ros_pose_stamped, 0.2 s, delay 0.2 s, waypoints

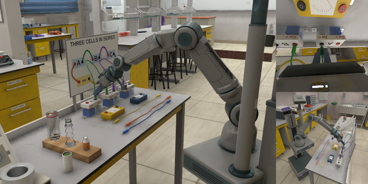R 629 396 107, 56 39 -73, -57 82 0, 10. Base. Camera -609 926 530, 81 -51 -30, -54 -84 -2
pose: {position: {x: 0.6286, y: 0.3965, z: 0.1067}, orientation: {x: -0.279, y: 0.887, z: 0.109, w: 0.351}}
gripper: {position: 0.0100}
base: {forward: 0.0000, left: 0.0000, turn_left: 0.000}

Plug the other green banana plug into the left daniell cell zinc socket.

pose: {position: {x: 0.6292, y: 0.3975, z: 0.0832}, orientation: {x: -0.276, y: 0.889, z: 0.113, w: 0.346}}
gripper: {position: 0.0000}
base: {forward: -0.0001, left: 0.0000, turn_left: 0.000}
